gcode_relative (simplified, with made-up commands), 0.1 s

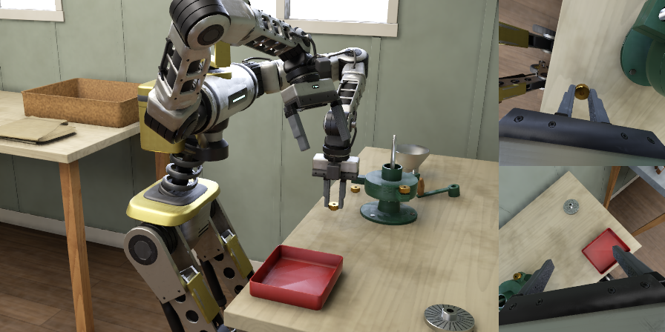R 366 -152 1092, 44 -25 -86, -50 -87 0, 110. L 339 88 856, 0 0 -100, 100 7 0, 25. Base. Camera 637 -1287 1425, -34 88 -32, 93 36 0

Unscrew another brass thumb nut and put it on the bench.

T2 G91 G1 X0.0 Y-1.5 Z-10.7 A0.1 B0.0 C-4.2 S13.6
